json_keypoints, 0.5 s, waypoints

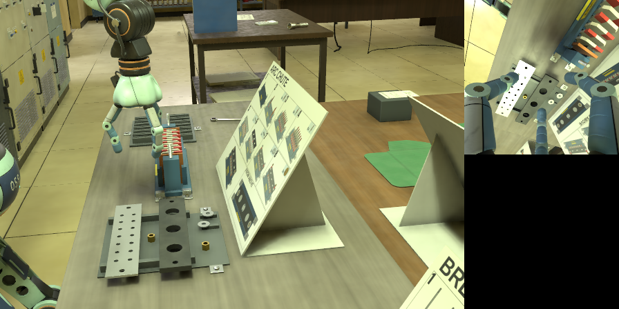R 397 -203 151, 1 1 -100, 100 0 1, 84, tips 0 -50 147, 43 25 147, -43 25 146. Base. Camera 448 -1238 530, 12 92 -37, 99 -14 -3
{"arm": {"points": [396.0, -203.8, 271.2, 344.8, -203.0, 150.9, 448.5, -203.1, 151.5], "thumb": [0.0, -50.0, 146.6], "index": [43.1, 25.0, 146.5], "middle": [-43.0, 25.1, 146.4]}, "base": [0.0, 0.0, 0.000]}

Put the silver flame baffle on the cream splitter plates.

{"arm": {"points": [366.0, -326.8, 254.1, 314.2, -327.0, 133.9, 418.5, -327.2, 134.2], "thumb": [0.0, -50.2, 146.6], "index": [43.4, 25.2, 146.5], "middle": [-43.2, 25.4, 146.4]}}
